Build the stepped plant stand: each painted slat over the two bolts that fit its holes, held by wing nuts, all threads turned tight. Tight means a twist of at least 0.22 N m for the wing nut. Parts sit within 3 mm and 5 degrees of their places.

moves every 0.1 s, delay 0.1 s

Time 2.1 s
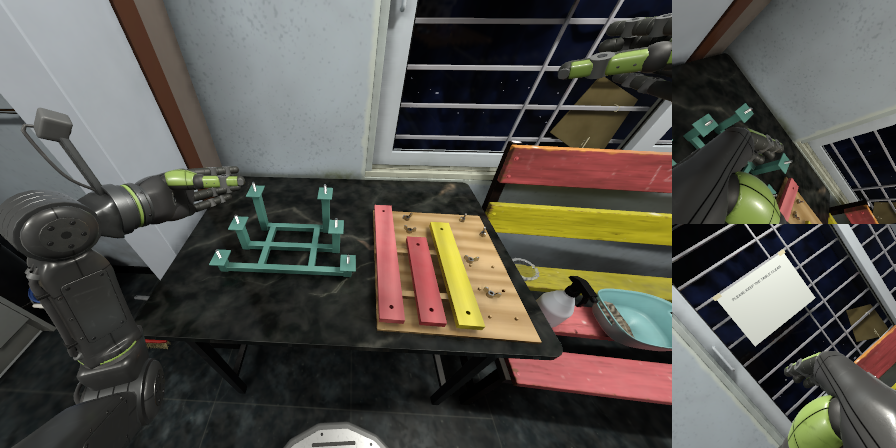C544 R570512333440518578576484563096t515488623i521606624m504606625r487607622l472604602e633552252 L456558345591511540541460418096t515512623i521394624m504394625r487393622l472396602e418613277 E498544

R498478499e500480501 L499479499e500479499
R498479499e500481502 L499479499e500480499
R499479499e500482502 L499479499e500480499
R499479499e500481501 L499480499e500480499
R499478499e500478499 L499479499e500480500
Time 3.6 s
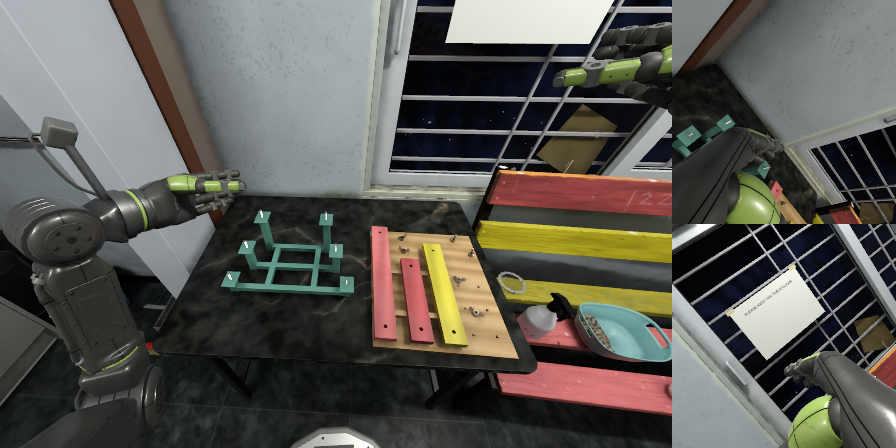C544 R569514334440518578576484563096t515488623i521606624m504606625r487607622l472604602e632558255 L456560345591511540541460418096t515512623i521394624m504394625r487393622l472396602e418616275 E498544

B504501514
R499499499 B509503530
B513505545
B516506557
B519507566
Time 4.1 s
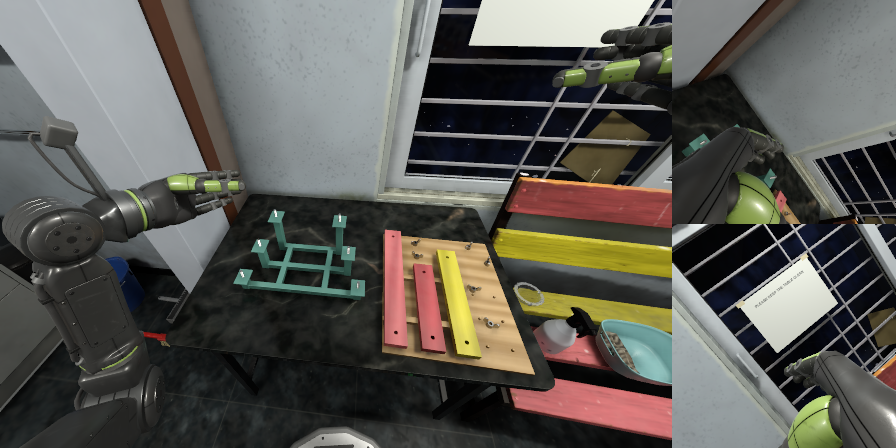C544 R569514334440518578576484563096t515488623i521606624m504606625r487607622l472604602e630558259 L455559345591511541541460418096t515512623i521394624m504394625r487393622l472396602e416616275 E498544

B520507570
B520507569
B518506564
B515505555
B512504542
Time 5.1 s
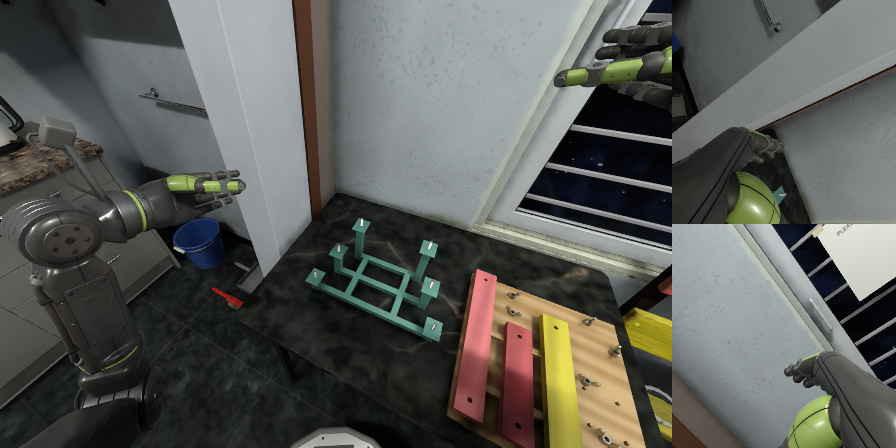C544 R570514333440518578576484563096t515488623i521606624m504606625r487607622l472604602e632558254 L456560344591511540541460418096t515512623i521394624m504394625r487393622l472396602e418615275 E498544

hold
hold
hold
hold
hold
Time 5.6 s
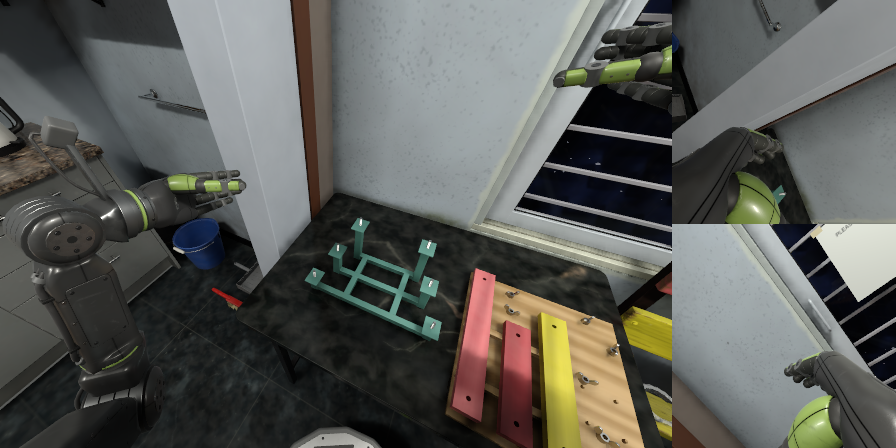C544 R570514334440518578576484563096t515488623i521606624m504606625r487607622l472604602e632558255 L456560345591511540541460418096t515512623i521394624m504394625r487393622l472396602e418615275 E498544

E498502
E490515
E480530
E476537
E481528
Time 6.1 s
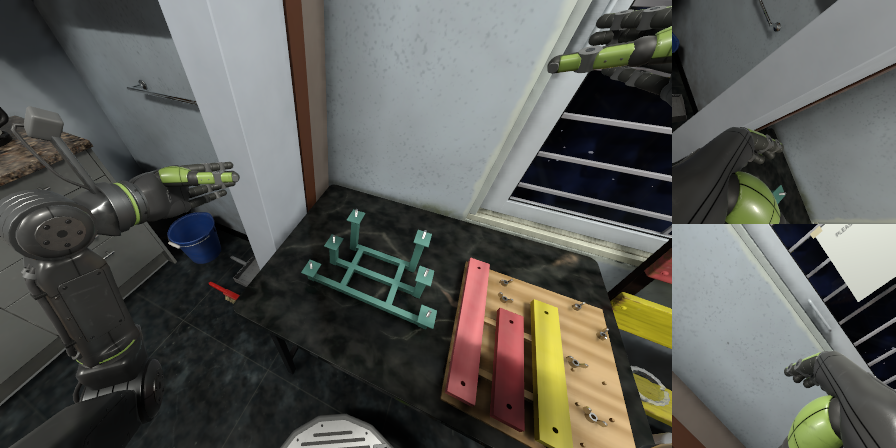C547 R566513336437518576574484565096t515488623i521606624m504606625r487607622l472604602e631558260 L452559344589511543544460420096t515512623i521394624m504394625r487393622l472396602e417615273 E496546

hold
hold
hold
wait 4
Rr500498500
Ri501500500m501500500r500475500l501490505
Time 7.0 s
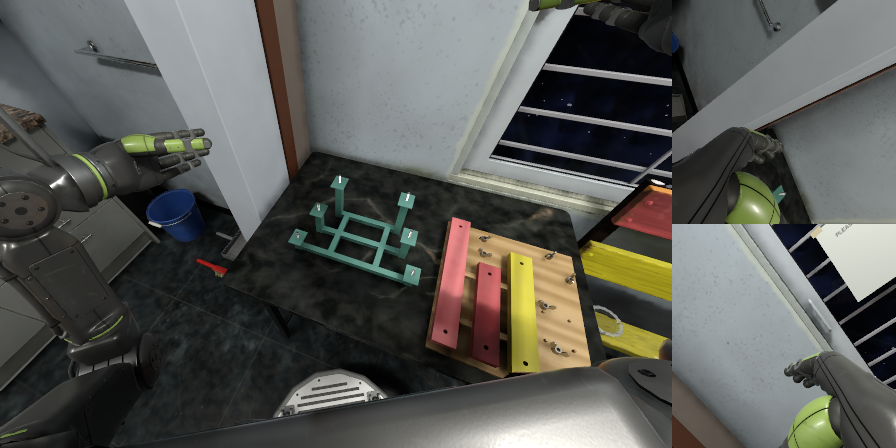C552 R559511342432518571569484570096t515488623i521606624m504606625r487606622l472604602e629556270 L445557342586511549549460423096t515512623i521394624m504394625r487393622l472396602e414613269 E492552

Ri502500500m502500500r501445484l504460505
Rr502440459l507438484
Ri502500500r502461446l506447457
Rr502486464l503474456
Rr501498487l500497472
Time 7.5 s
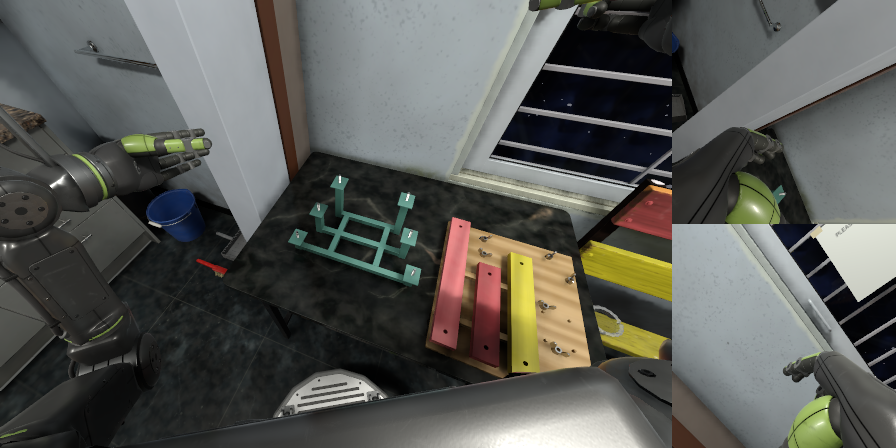C552 R559512342432518571569484570096t515488623i524605624m506606625r490540571l479537570e629556270 L445557342586511549549460423096t515512623i521394624m504394625r487393622l472396602e414613269 E492552

Rr500500498l500501493
R499500498499499499500t500506501i500491501m500493500r500501496l500501496
R502502498496495495500t500512501i500485501m500488500
R505508498493491491500t500513501i500486500m500488500
R507521498490486486500t500512500i500496500m500488500
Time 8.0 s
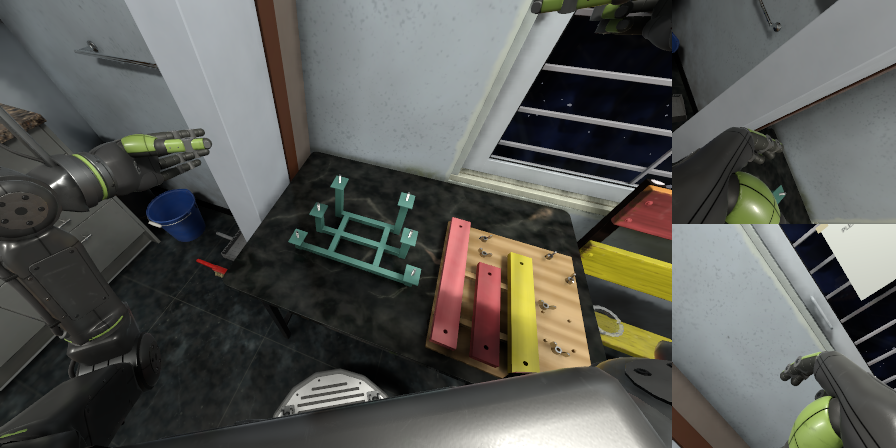C552 R560514342429527565563483576080t515498624i524591625m506596625r490540566l478539560e628560271 L445557342586511549549460423096t515512623i521394624m504394625r487393622l472396602e414613269 E492552

R508533498488482482500t500505500i500496500m500495500
R509540498488481480500t500504500m500495500
R508543498490481479500t500505500m500499500
R507544498492481478500t500512500i500495500m500496500r500500497l501500498
R507544498493482478500t500504500i500498500m500498500r500500499l501500499
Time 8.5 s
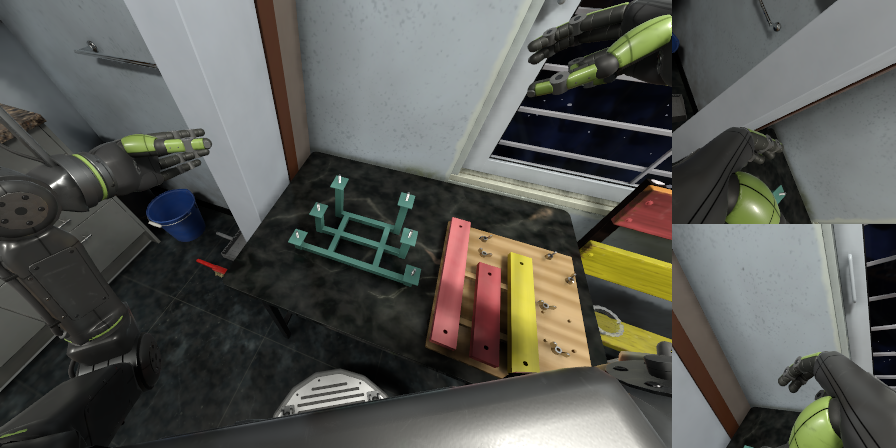C552 R565537340429563531527484595064t515509624i524587625m506588625r490540566l478539560e624574273 L445557342586511549549460423096t515512623i521394624m504394625r487393622l472396602e414613269 E492552

R506544497495482477500t500497500i500501500m501499500r500500501
R506545497497482477500r500500501l500500501
R506546497498482477500t500496500r500500501
R505547497500482477500
R505547497502482477500
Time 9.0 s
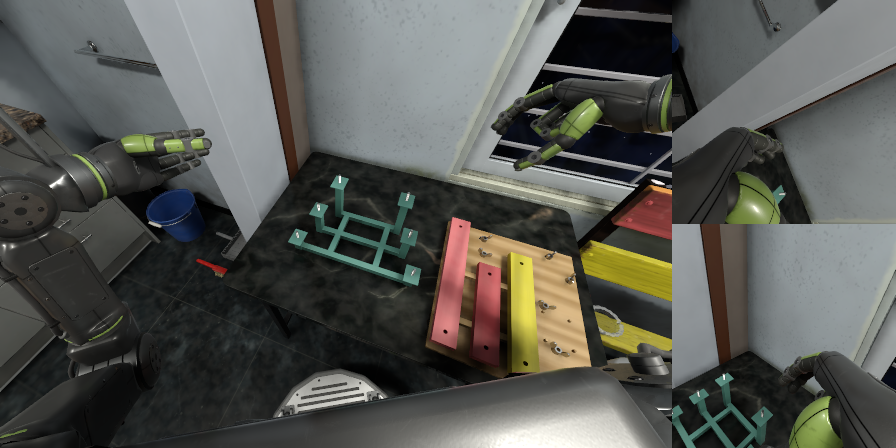C552 R569560338451587508492487599066t515506624i524588625m507587625r490540566l479539559e623580270 L445557342586511549549460423096t515512623i521394624m504394625r487393622l472396602e414613269 E492552

R505547496503482477500
R505548495504482478500
R505548495506482478500
R504549495508482479500
R505549494509483480500
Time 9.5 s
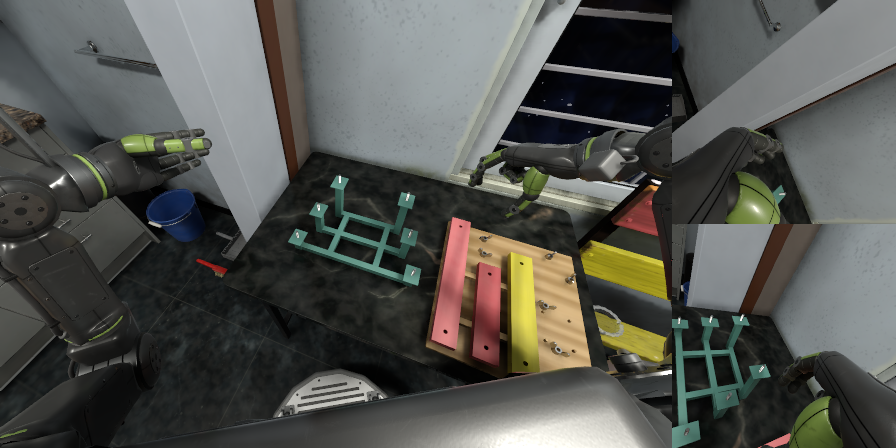C552 R574590336491599506451490587066t515506624i524588625m507587625r490540566l479539560e620591261 L445557342586511549549460423096t515512623i521394624m504394625r487393622l472396602e414613269 E492552

R505550493510483480500
R505549494511482481500
R505550494512482482500
R506551493513483483500
R507552492515483485500
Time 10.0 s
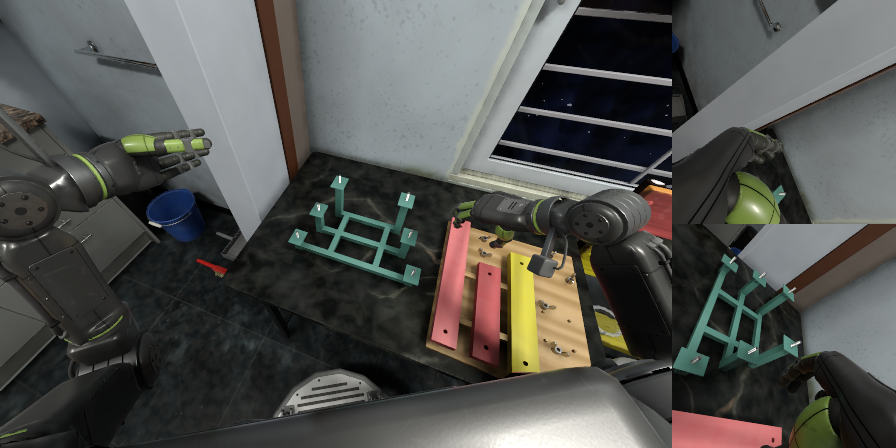C552 R579618334518594528424496565066t515506624i524588625m507587625r490540566l479539560e613602242 L445557342586511549549460423096t515512623i521394624m504394625r487393622l472396602e414613269 E492552

R507552493515483486500
R507552493515484487500
R506548494514486489500
R505538495511490492500e491501479
R503527497507493495500e495501489
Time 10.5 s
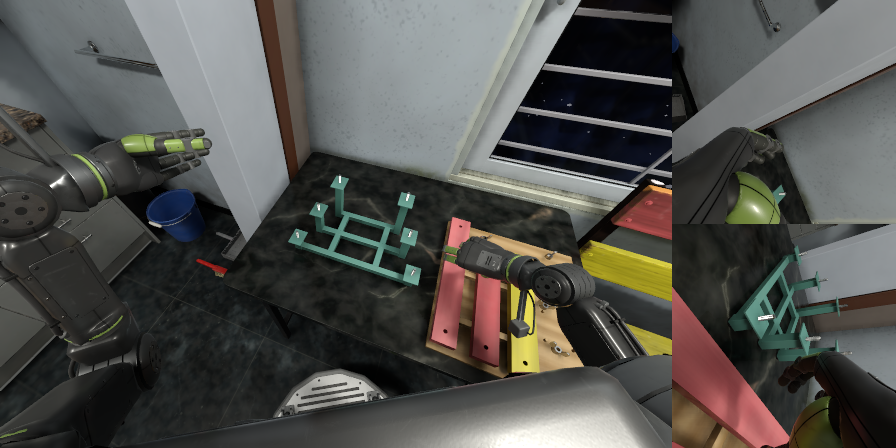C552 R583643332525579556409500542066t515506624i524588625m507587625r490540566l479539560e606604224 L445557342586511549549460423096t515512623i521394624m504394625r487393622l472396602e414613269 E492552

R501513499
hold
hold
hold
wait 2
R499498500
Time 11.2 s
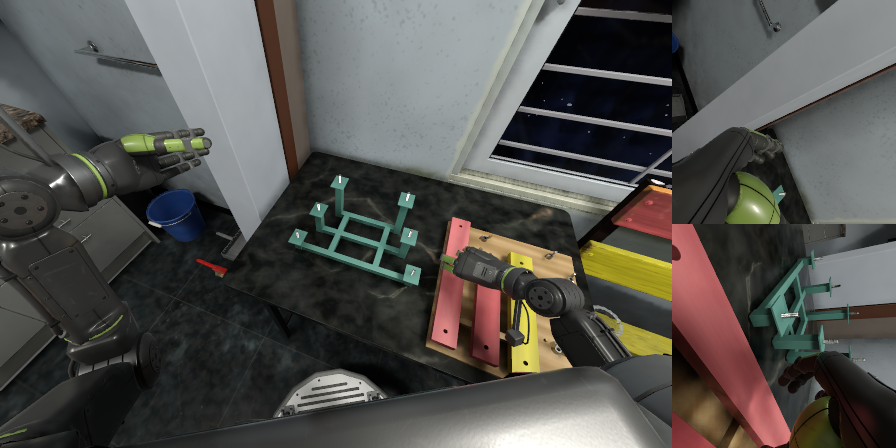C552 R583647332525577558408500539066t515506624i524588625m507587625r490540566l479539560e606604223 L445557342586511549549460423096t515512623i521394624m504394625r487393622l472396602e414613269 E492552

hold
R499498499
hold
hold
R498509500501500501500
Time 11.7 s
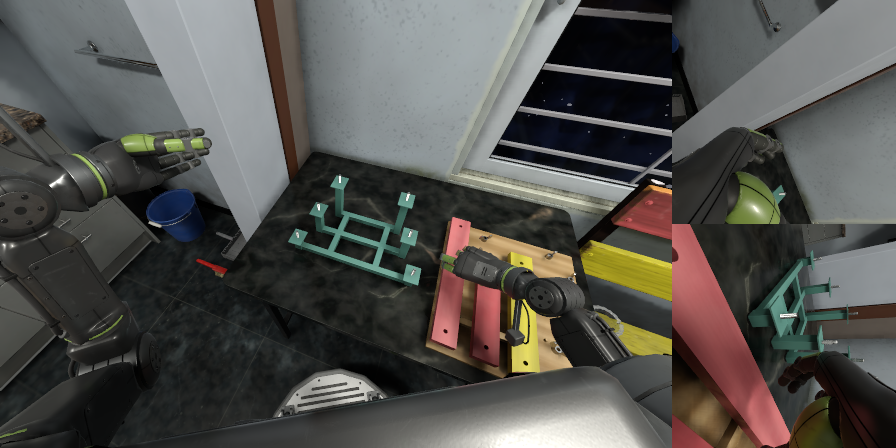C552 R583646332525577558408500539066t515506624i524588625m507587625r490540566l479539560e606604223 L445557342586511549549460423096t515512623i521394624m504394625r487393622l472396602e414613269 E492552

R496519501
R497523501
R498520501
R499512500
hold
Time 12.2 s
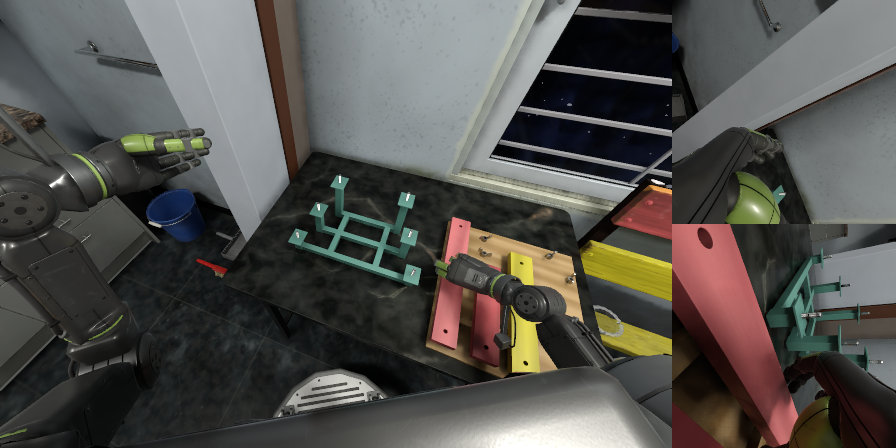C552 R582656332524577559408499539066t515506624i524588625m507587625r490540566l479539560e604607224 L445557342586511549549460423096t515512623i521394624m504394625r487393622l472396602e414613269 E492552

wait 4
R500500499
hold
hold
hold
Rt500505500i500495500m500495500
hold
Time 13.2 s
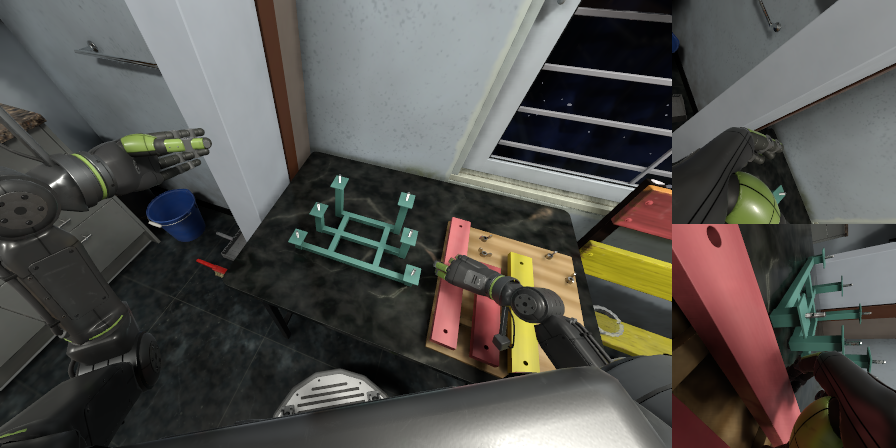C552 R582656332524577559408499539065t515507624i524587625m507587625r490540566l479539560e604606224 L445557342586511549549460423096t515512623i521394624m504394625r487393622l472396602e414613269 E492552

Rt500505500i500495500m500495500
Rt500504500i500501500m500501500
Rt500504500
Rt500504500
Rt500504500
Rt500503500i500498500m499498500
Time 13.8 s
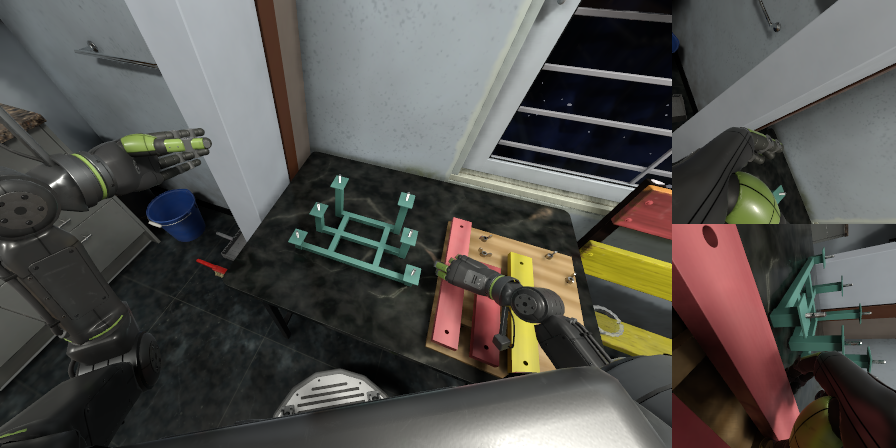C552 R582656332524577559408499539056t515514624i524585625m507585625r490540566l479539560e604606224 L445557342586511549549460423096t515512623i521394624m504394625r487393622l472396602e414613269 E492552

Rt501516498i499491500m499491499r500500498l500500498
Rt502530493i499484499m499484497r500500497l501500497
Rt504540487i498479497m500479495
Rr500500497l501501497
Rt504541486i498477496m500477494r500500497
Rl500500498
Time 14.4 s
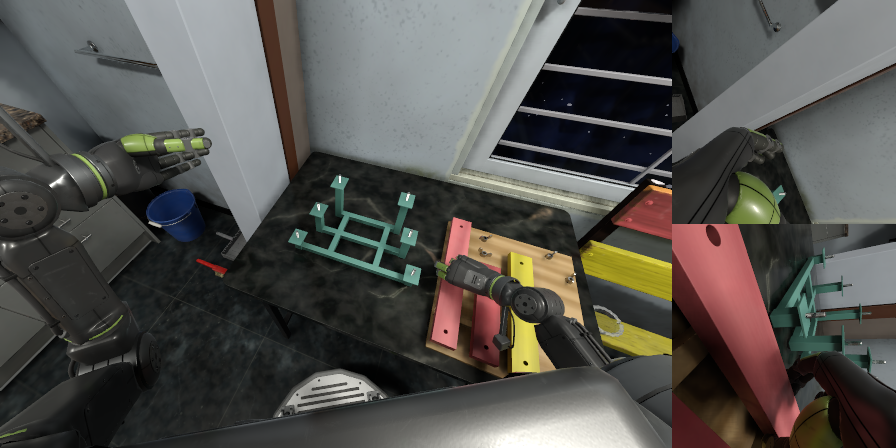C552 R582656332524577559408499539049t516518624i524582626m507583625r490540561l479540555e604606224 L445557342586511549549460423096t515512623i521394624m504394625r487393622l472396602e414613269 E492552

Rr500500497l500500498
Rt503541485l500500498
hold
R500497500r500501497l500501498
R500495500
R500490500
R499483499
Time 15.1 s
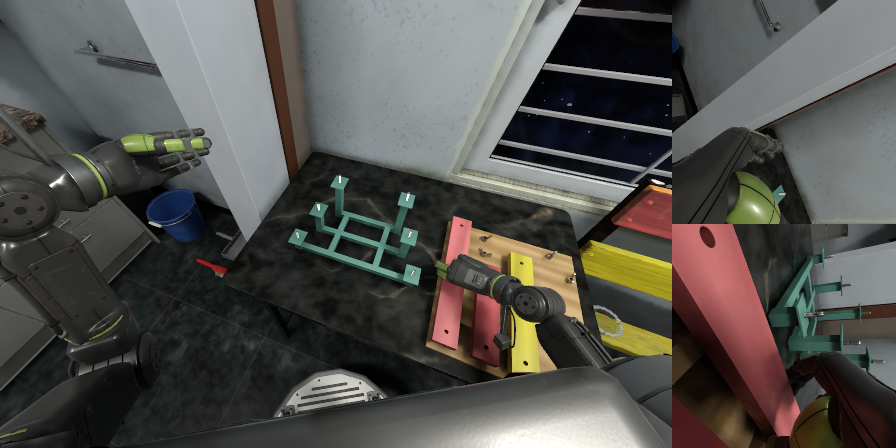C552 R582655332524577559408499539049t515518624i524582626m507583625r490541557l479541552e604606224 L445557342586511549549460423096t515512623i521394624m504394625r487393622l472396602e414613269 E492552

R498473499r499501499l500501499
R498462499500499500500e507493500
R496452500500497500500e511490503
R492447500500494500500r500502499
R486446501500491500500
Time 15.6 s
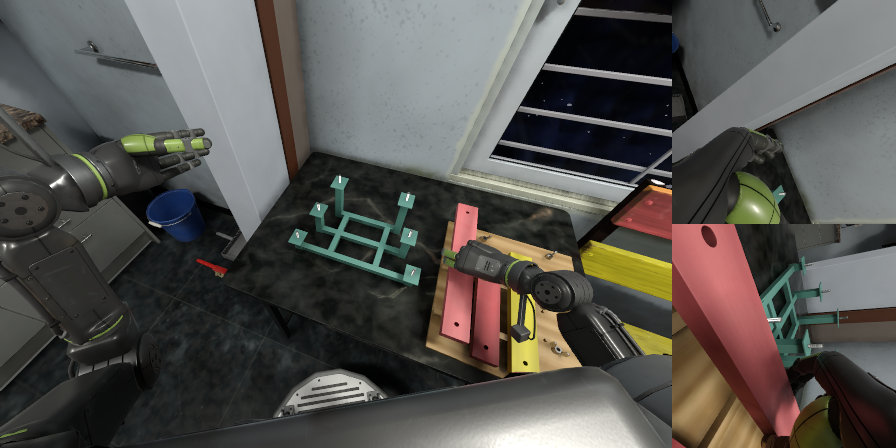C552 R581637332522577560407499536049t515518624i524582626m507583625r490542556l478542551e607603224 L445557342586511549549460423096t515512623i521394624m504394625r487393622l472396602e414613269 E492552

R480449502500487500500
R474454504500482500500
R468462505500477500500
R463471506501474500500e517481542
R461481507501473500500
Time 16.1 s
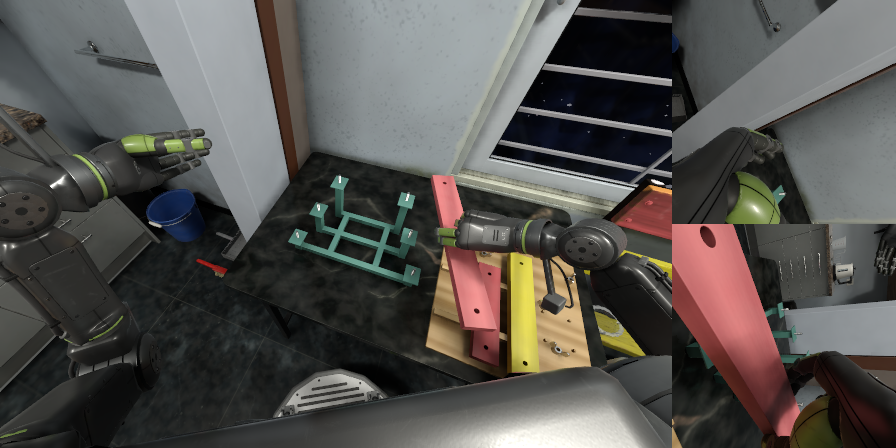C552 R565613335499577564400499500049t515518624i524582626m507583625r490543555l478542551e622590242 L445557342586511549549460423096t515512623i521394624m504394625r487393622l472396602e414613269 E492552

R460490508500472500500
R462497507500473500500e500491548
R463502507501473500500e488508546
R461508508501472500500e476522546
R459512508500472500500
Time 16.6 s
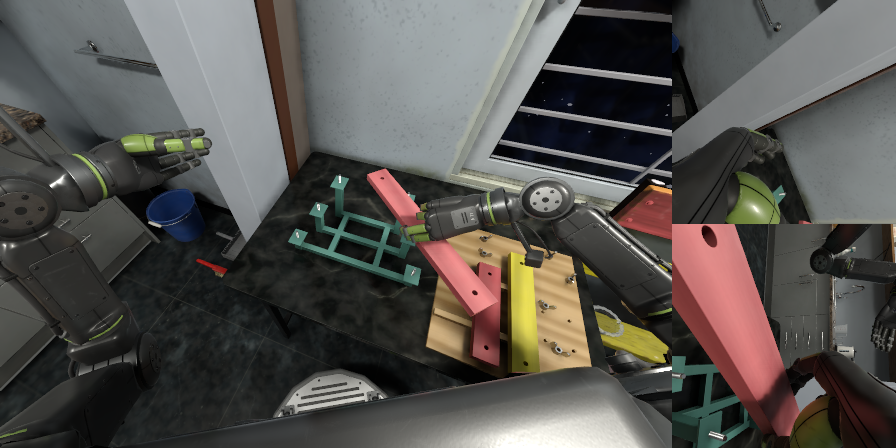C552 R543613339468577556413500451049t515518624i524582626m507583625r490543555l478542551e619589267 L445557342586511549549460423096t515512623i521394624m504394625r487393622l472396602e414613269 E492552

R458516508500472500500
R459520508501473500500
R461524508501474500500
R464528508500475499500
R468533507500478499500
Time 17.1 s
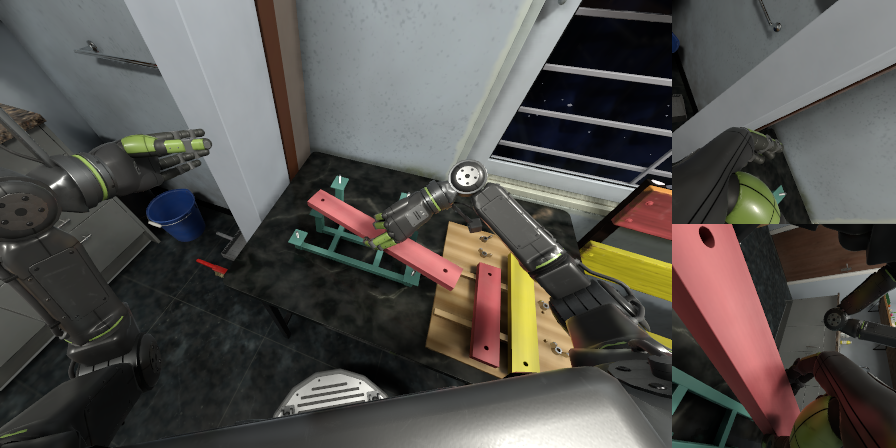C552 R521626343445577533448500415049t515518624i524582626m507583625r490543555l478542551e597600289 L445557341586511549549460423096t515512623i521394624m504394625r487393622l472396602e415613268 E492552

R474533505501483500500
R485528502501490500500
R494519500500495500500
R499509499
hold
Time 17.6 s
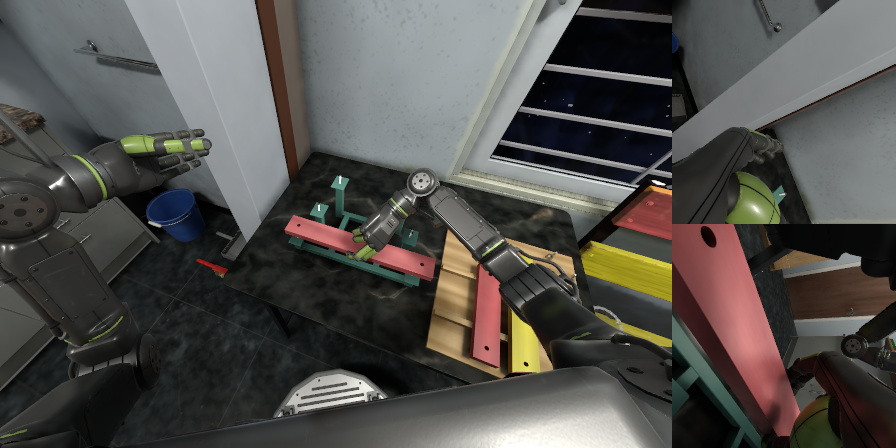C552 R513639344440576523465500406049t515518624i524582626m507583625r490543555l478542551e587603295 L445557341586511549549460423096t515512623i521394624m504394625r487393622l472396602e415613268 E492552

hold
hold
hold
R498499500
R496500500
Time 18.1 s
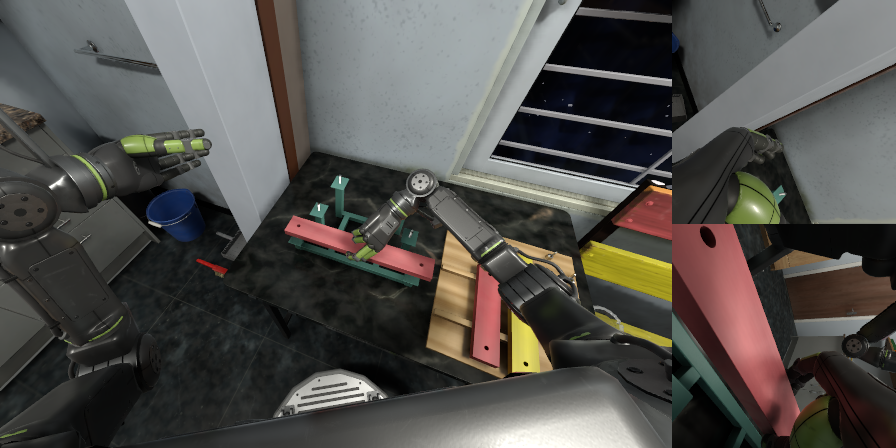C552 R513639344440576523464500407049t515518624i524582626m507583625r490543555l478542551e586603295 L445557341586511549549460423096t515512623i521394624m504394625r487393622l472396602e415613268 E492552

R495501500500501499500
R497501499
R498500499499500500500
R498500499
R499500499
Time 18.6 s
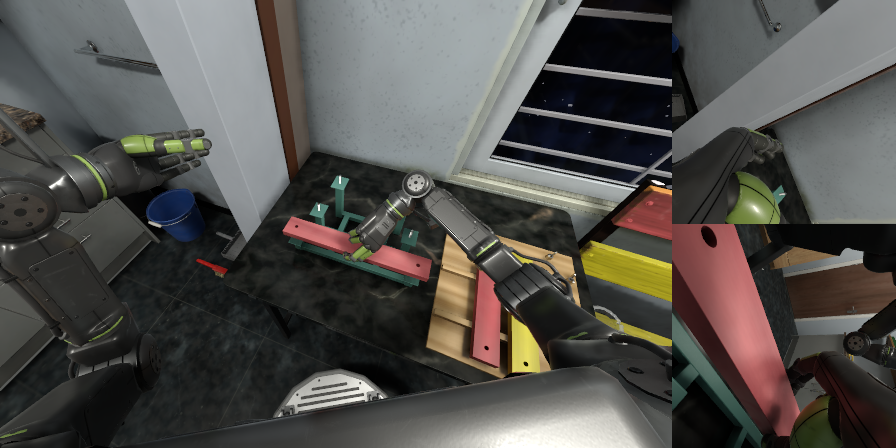C552 R511640344440577523464499407049t515518624i524582626m507583625r490543555l478542551e585604295 L445557341586511549549460423096t515512623i521394624m504394625r487393622l472396602e415613268 E492552

R500501499
R501503499
R500504499
R500504499
R500504499
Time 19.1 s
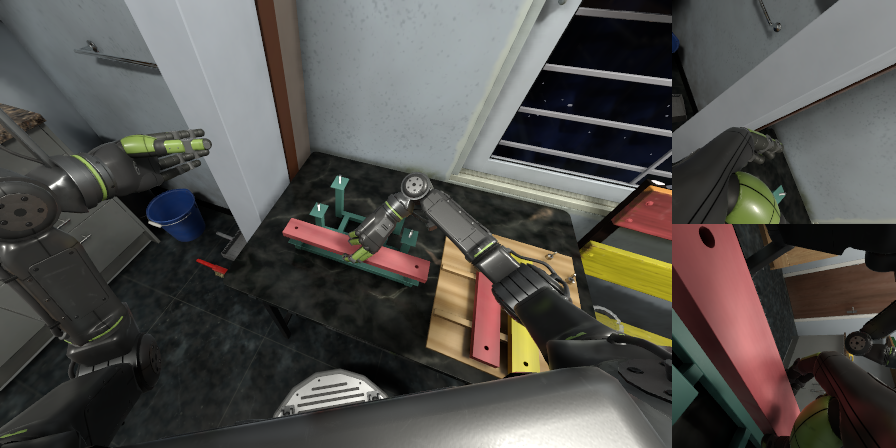C552 R511643344440577522464499407049t515518624i524582626m507583625r490543555l478542551e584604295 L445557341586511549549460423096t515512623i521394624m504394625r487393622l472396602e415613268 E492552

R500504499
R500504499
R501504499
R501504499
R500504499
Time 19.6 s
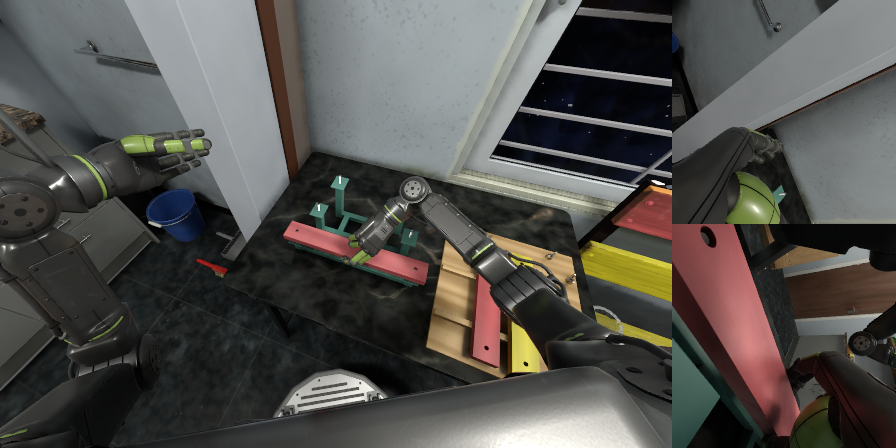C552 R511646344440577522464499407049t515518624i524582626m507583625r490543555l478542551e584605295 L445557341586511549549460423096t515512623i521394624m504394625r487393622l472396602e415613268 E492552

R500504499
R500504499
R500504499
R500504499
R501504499
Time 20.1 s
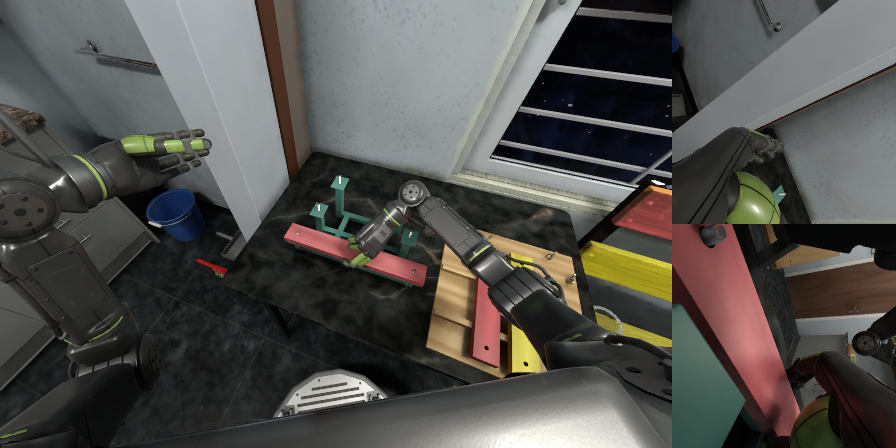C552 R511649344440577523464499407049t515518624i524582625m507582625r490543555l478542551e583606294 L445557341586511549549460423096t515512623i521394624m504394625r487393622l472396602e415613268 E492552

hold
R500498499
R500498499
hold
hold
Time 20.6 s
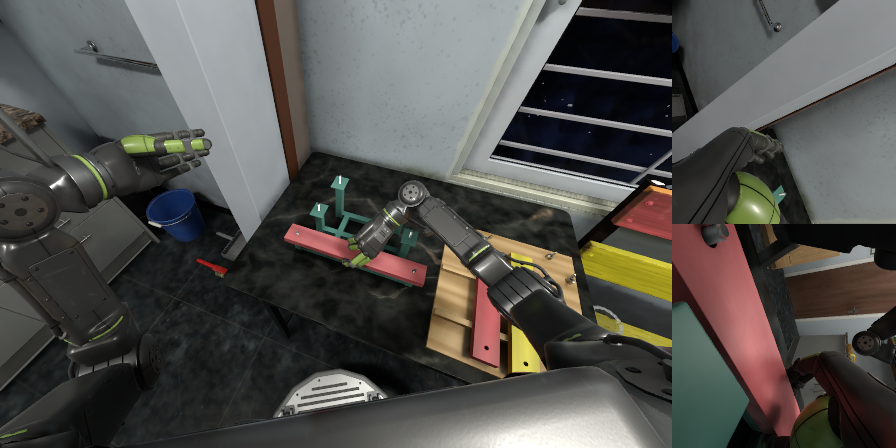C552 R511649344440577522464499407049t515518624i524582625m507583625r490543555l478542551e583606294 L445557341586511549549460423096t515512623i521394624m504394625r487393622l472396602e415613268 E492552

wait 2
Rt503534490i499482498m499482496
Rt501513498i500493500m499493499
Rt500499500i500501500m500501500
Rt500497500i500503500m500503500
Rt500496500i500505500m501505500
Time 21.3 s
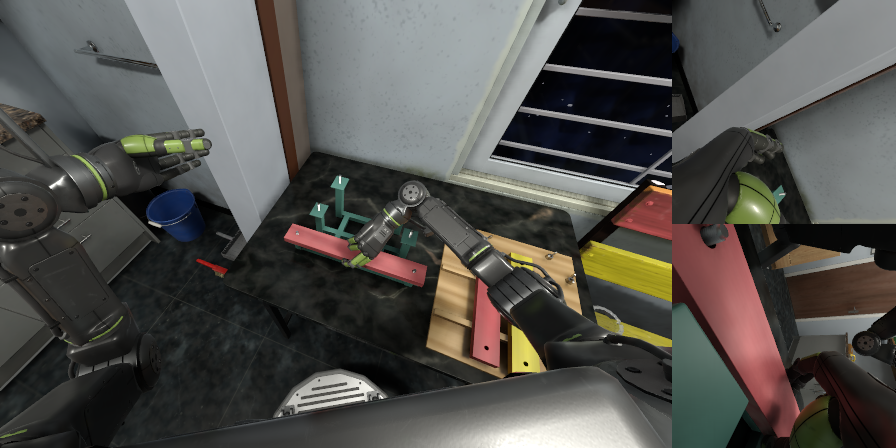C552 R511649344440577522464499407054t515515625i524584626m506584625r490543555l478542551e583606294 L445557341586511549549460423096t515512623i521394624m504394625r487393622l472396602e415613268 E492552

Rt500483499i500514500m500514500r500499502l500499501
Rt500485499i500510500m500510500r500498506l501498505
Rt500491500i500503500m500503500r500498505l500498504
Rt500499500i500496500m500496500r500499507
Rr500499505l501498503
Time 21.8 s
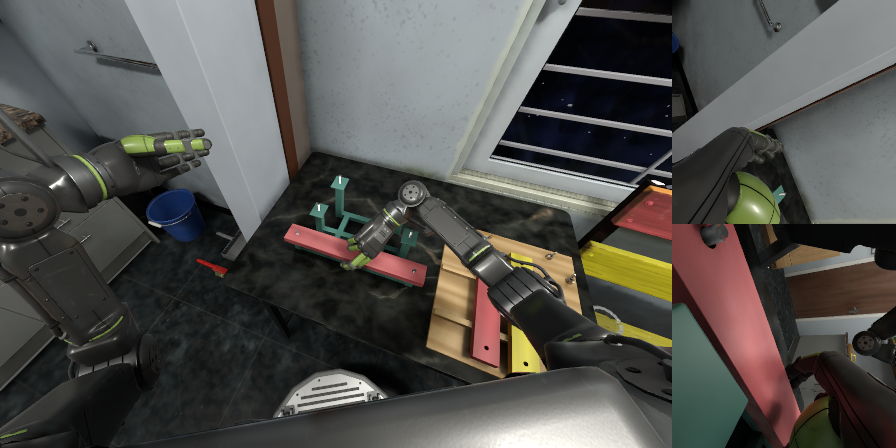C552 R511649344440577523464499407077t515501624i524593626m507593626r490541561l478540555e583606294 L445557341586511549549460423096t515512623i521394624m504394625r487393622l472396602e415613268 E492552

Rr500499504
Rt500501500r500500502l501499503
Rr500500501
R500497499
R500494499l500501501
R500489499
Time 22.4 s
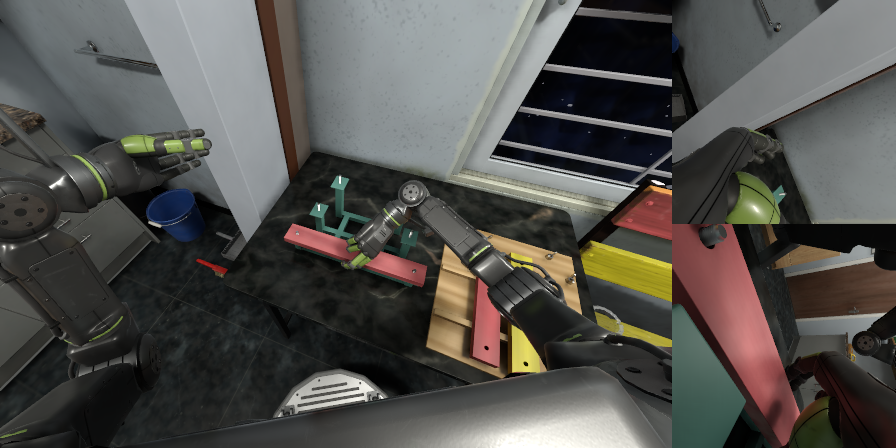C552 R511648344440577522464499407074t515503624i524591626m507591626r490540566l479538558e583606294 L445557341586511549549460423096t515512623i521394624m504394625r487393622l472396602e415613268 E492552

R500484499
R501480499l500500501
R501477499
R500479499
R499484499
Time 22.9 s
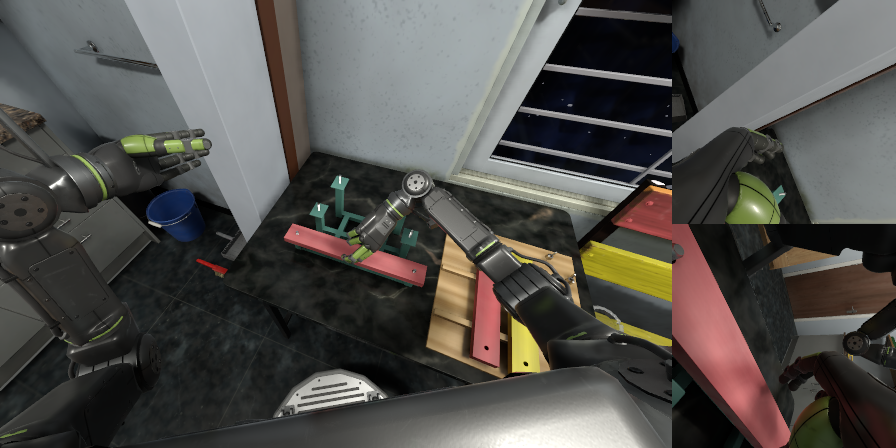C552 R511638344440577523464499407074t515503624i524591626m507591626r490540566l479539560e585603296 L445557341586511549549460423096t515512623i521394624m504394625r487393622l472396602e415613268 E492552

R500491499
R500496499
hold
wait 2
Rt500499500i499501500m499495499
Rt500495500i497506500m498480492
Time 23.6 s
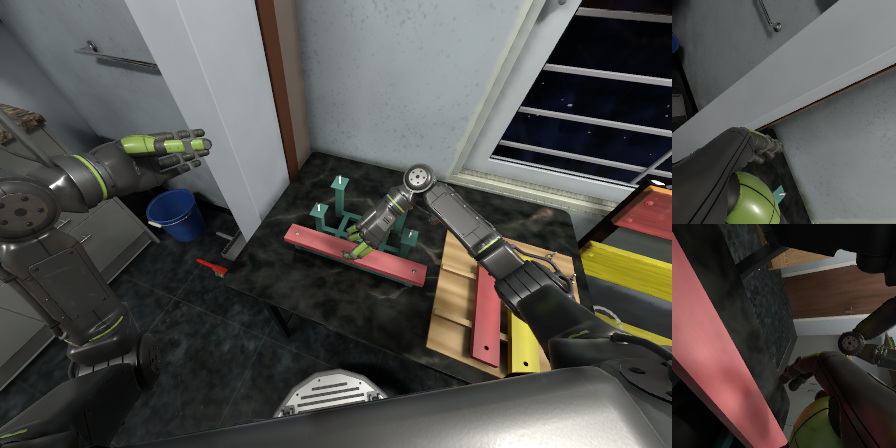C552 R511636344440577523464499407073t515502624i524592626m506590625r490540566l479539560e585603296 L445557341586511549549460423096t515512623i521394624m504394625r487393622l472396602e415613268 E492552

Rt500489500i494511499m499459473
Rt500487499i493512498m500460458
Ri494508498m503475459
Rm502492479
Rm500498493
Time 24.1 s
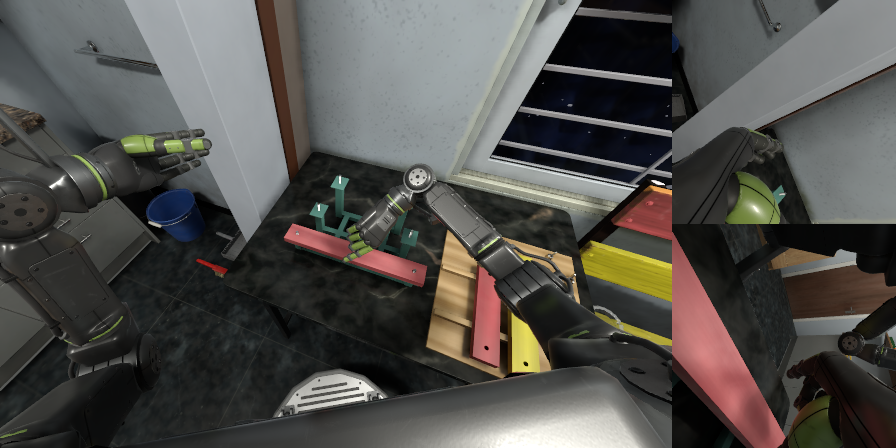C552 R511636344440577522464499407071t515489623i515606624m506544578r490540566l479539560e585603296 L445557341586511549549460423096t515512623i521394624m504394625r487393622l472396602e415613268 E492552

Rt500499500m500500496
R501497499t500504501i500496501m500500496
R502488499500502500500t500511501i500488502
R505478500500505499500t500513501i500488501
R514473501499513497500t500512500i500486500
R523472502498522496500t500507500i500489500
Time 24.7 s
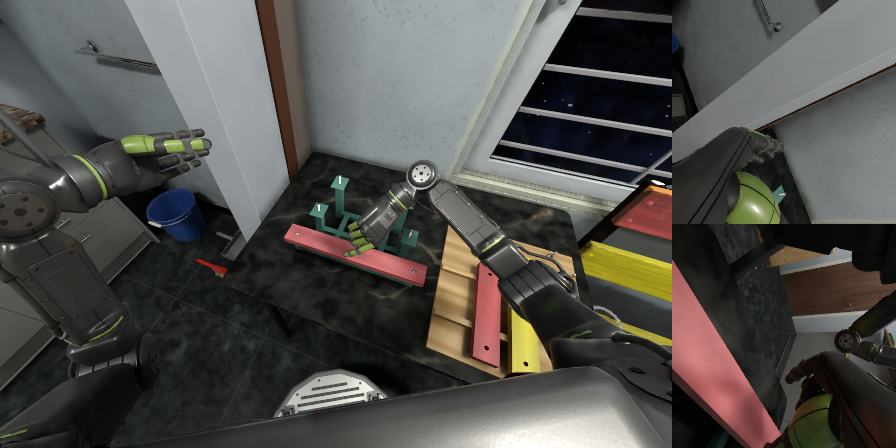C552 R513630345443578526459499409055t515498624i515593625m506544574r490540566l479539560e589601295 L445557341586511549549460423096t515512623i521394624m504394625r487393622l472396602e415613268 E492552

R530478502497528496500i500487500
R532485503496530496500t500502498i500487500
R532492504495531496500t500510500i500488500
R531495505495531496500t500512500i500490500
R532498505494531497500t500511500i500495500
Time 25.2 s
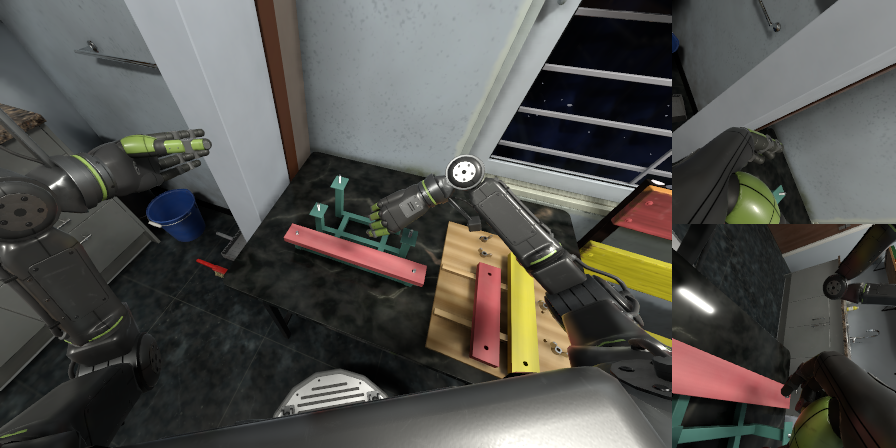C552 R530622348469585544418499443035t515509625i515574625m506544574r490540566l479539560e605597284 L445557341586511549549460423096t515512623i521394624m504394625r487393622l472396602e414613268 E492552

R532500505494531498500t500510500i500496500
R532501505494531499500t500510500
R532502505494531499500t501507499i501490498m500500499r500500499l500500499
R532504506494531499500t500502500i500499500m500501500r500500501l500501500
R532505506494531500500t501508498i501492498m500500499r500500499l500500499
